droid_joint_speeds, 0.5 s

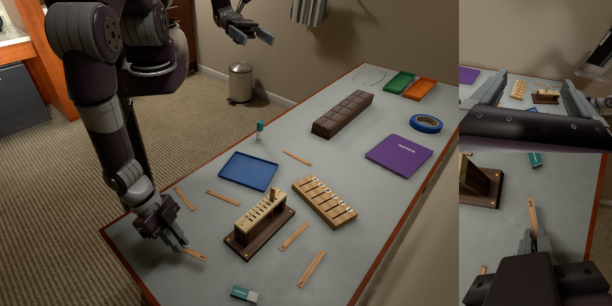R joints 102 42 64 74 -69 -30 1, 97 -531 57, 42 -27 -86, -55 -84 0, 12. L joints -11 -5 72 102 -59 -78 -160, 371 -60 381, 37 -92 -11, -91 -38 18, 94. Torso joints 835. Base. Camera 184 -911 643, 8 77 -64, 99 -12 -2

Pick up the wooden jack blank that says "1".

[0.04, 0.40, -0.68, 0.17, -1.54, -0.07, 0.22, 1.00, 0.00, 0.00, 0.00, 0.00, 0.00, 0.00, 0.00, 0.00, 0.000, 0.000, 0.000, 0.000]
